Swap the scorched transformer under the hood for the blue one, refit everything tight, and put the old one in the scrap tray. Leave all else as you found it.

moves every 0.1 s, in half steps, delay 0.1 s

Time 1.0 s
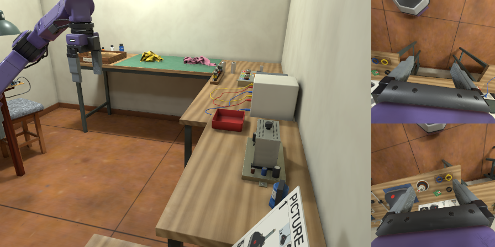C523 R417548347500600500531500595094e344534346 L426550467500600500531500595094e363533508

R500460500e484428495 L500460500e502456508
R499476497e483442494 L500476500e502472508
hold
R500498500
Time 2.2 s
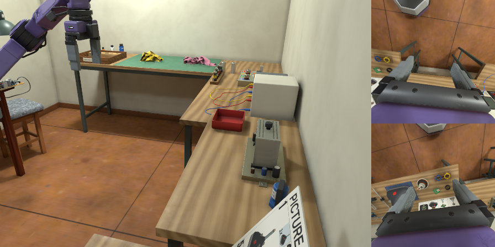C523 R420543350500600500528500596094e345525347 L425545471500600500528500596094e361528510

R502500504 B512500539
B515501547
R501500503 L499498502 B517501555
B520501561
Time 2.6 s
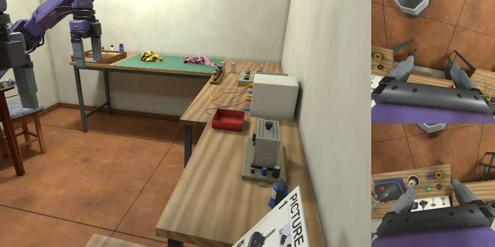C523 R434543368500600500514500599094e360525354 L422545488500600500514500599094e353528518

L501500503 B521501566
R501500503 B523502572
L499500502 B524502576
B525502578
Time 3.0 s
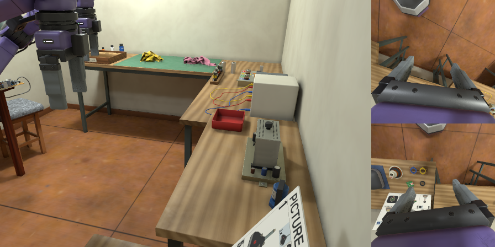C523 R450543398500600500493500600094e381526369 L412545512500600500493500600094e339528527

B526502579
B526502581
B526502581
L497500501 B526502580
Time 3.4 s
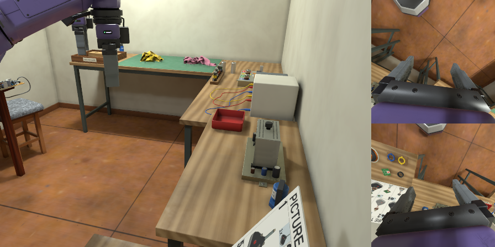C523 R459543431500600500472500596094e400526390 L398545534500600500472500596094e320528534

B525502578
B524502575
B522502570
B521502564
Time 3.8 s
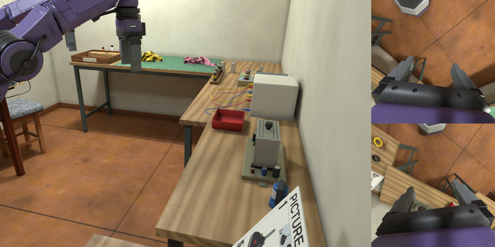C523 R461543468500600500450500587094e412526414 L377545554500600500450500587094e302528535

L501498498 B519502558
B517501552
R501500498 B514501544
B512501537
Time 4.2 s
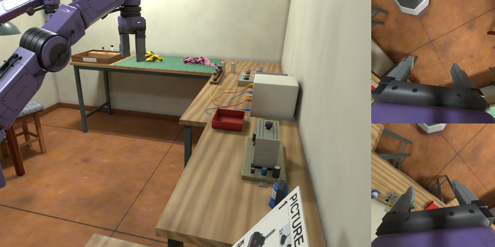C523 R456543497500600500435500576094e418526432 L358545566500600500435500576094e290528534

R500498496 B509501529
L501500498 B506501520
L502500497 B503501510
R503500495 L504498498 B503501504
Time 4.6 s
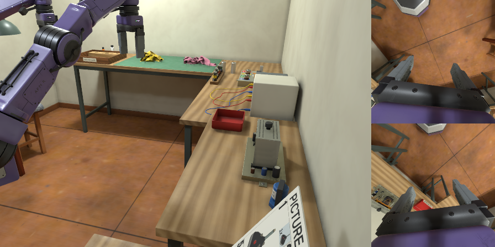C523 R453543506500600500430500572094e419525439 L351545570500600500430500572094e285528533

L504498498 B510501501
B522501500
B534501498
L506506509 B543500495
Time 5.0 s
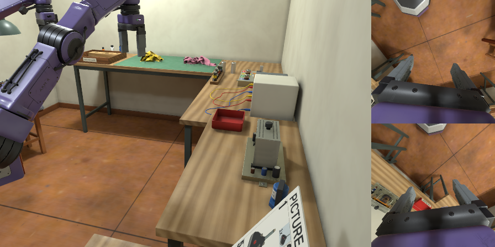C523 R456542510501600500430500571094e425525445 L353545573500600501430500571094e290528539

B551500494
B558500495
B564500496
B566499496
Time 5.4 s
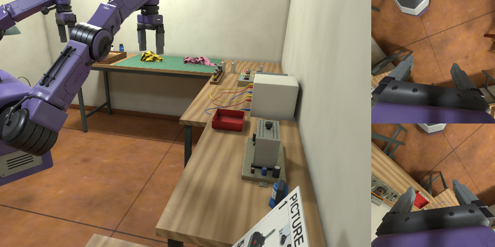C523 R474543527500600500430500571094e443525462 L371545590500600500430500571094e308528556

B566499497
B565499498
B561499499
B555499499
